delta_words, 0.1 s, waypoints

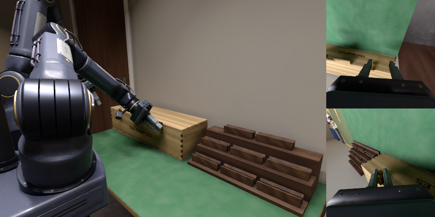R -31 287 777, 72 63 -28, -46 74 49, 15. L -350 220 986, 36 93 12, -68 17 72, 50. Base. Camera 412, -1 25 97, 100 3 0

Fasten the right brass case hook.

R left 1 away 1 tipaway 1 tipleft 1 open 17 L right 0 B500500499
